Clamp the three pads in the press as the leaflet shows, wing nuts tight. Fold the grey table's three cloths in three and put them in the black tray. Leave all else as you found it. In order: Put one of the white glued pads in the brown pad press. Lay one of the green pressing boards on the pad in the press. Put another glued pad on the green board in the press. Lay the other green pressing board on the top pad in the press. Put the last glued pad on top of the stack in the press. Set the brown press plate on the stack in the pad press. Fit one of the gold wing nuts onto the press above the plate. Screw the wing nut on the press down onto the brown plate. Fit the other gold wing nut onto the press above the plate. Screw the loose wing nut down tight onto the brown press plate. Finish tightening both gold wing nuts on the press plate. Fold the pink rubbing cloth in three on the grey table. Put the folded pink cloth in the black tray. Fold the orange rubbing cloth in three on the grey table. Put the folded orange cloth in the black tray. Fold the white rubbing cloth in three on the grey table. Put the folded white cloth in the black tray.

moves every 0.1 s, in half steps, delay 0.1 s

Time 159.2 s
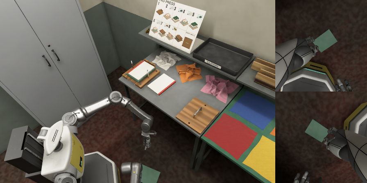C550 R451879384539547579474588461021t530604601i528655604m506628633r481656605e438806277 L460879407462547420482412456021t530395601i529345604m506372633r482346608e410801487

R500516500e502520502 L498516500e501522494
R500510500e500514502 L498510500
hold
hold
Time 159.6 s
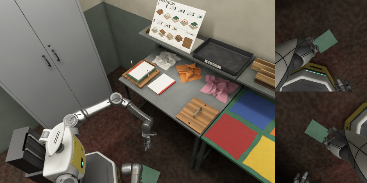C550 R451882384539547579474588461021t530604601i528655604m506628633r481656605e438808277 L460882407462547420482412456021t530395601i529345604m506372633r481346608e410803487

hold
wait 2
R498504500 L500504502
R498510500e502514502 L500510502e501518496
R498518500e502522502 L498518500e503524496
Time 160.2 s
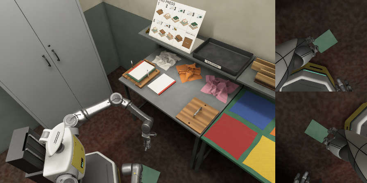C550 R451883384539547579474588461021t530604601i528655604m506628633r481656605e438809277 L460883408462547420482412456021t530395601i529345604m506372633r481346608e410804487

R498526500e502530502 L498526500e503530496
R498530500e502534502 L498530500e501536496
R498538502e500542502 L498538500e501546496
R500546502e499548504 L498546500e501550496
